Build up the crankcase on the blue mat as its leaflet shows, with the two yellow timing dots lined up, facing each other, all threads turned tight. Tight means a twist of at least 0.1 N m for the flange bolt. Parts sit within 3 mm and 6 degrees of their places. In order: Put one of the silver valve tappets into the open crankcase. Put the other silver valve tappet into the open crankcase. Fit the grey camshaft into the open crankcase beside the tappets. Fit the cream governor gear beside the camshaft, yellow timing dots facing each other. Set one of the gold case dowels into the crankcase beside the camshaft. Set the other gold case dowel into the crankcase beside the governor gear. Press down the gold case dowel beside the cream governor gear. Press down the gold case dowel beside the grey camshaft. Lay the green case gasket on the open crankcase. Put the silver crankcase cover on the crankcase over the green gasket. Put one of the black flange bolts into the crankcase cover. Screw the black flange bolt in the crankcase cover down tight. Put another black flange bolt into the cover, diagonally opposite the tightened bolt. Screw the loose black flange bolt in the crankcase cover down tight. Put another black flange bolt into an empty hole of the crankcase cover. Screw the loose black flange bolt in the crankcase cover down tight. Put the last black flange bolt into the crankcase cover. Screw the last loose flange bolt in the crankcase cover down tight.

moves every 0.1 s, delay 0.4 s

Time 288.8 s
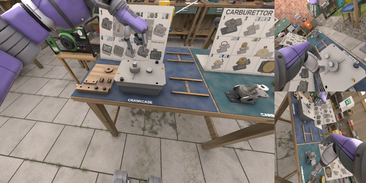C551 R604528276535591523446500584096t515488623i521606624m504606625r487607622e598486173 L498546340505600500403505523013t515473624i516433626m506457574r490460566e422523301

L443517479499497500500
L456531484499498500500
L470541489
L486540495e489507483
L495535498
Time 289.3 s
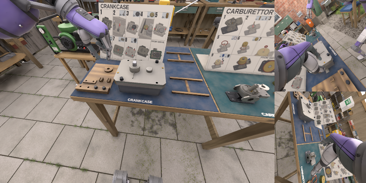C551 R604527276536591523446500584096t515488623i521606624m504606625r487607622e598486173 L466546327505600500401505516013t515473624i516433626m506457574r490460566e396526283

L499527500
L500521500500499500500
L500513500
L500509500
hold
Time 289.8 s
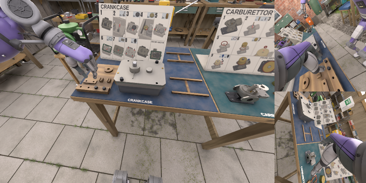C551 R604527276536591523446500584096t515488623i521606624m504606625r487607622e598486173 L452565322505600499401505515013t515473624i516433626m506457574r490460566e386531270

hold
L500500500
hold
L500501500
L500507500
